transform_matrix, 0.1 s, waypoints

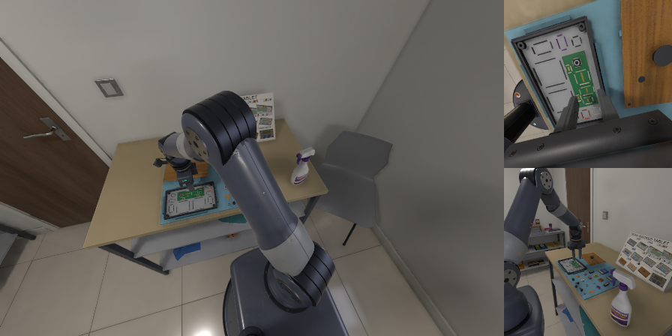R 472 279 66, 0 0 -100, 100 3 0, 34. Base. Camera 15 136 675, 61 -16 -77, -25 -97 0
matrix: -0.031 1.000 -0.003 0.472 1.000 0.031 0.005 0.279 0.005 -0.003 -1.000 0.066; gripper: 0.034
base: 0.000 0.000 0.000

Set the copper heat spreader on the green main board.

matrix: -0.072 0.997 0.003 0.479 0.997 0.072 -0.003 0.213 -0.004 0.002 -1.000 0.063
